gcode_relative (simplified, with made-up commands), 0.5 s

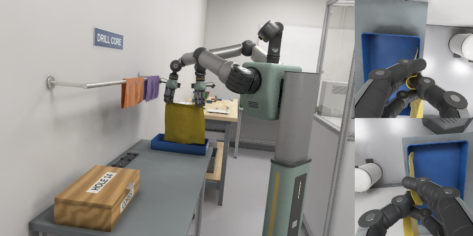R 553 -28 289, -6 -5 -100, -60 80 0, 0, tips 0 -4 144, 23 -6 143, 0 9 150, -23 -4 143. L 721 96 286, 10 9 -99, 59 -81 -1, 0, tips 0 3 144, 23 6 143, 0 -11 149, -23 5 143. Base. Camera -801 1431 534, 72 -67 -17, -67 -74 7

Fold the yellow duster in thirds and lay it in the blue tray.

T1 G91 G1 X-3.5 Y4.3 Z-12.4
T2 G91 G1 X-3.5 Y4.4 Z-12.4 A0.0 B0.0 C0.0 S0.4
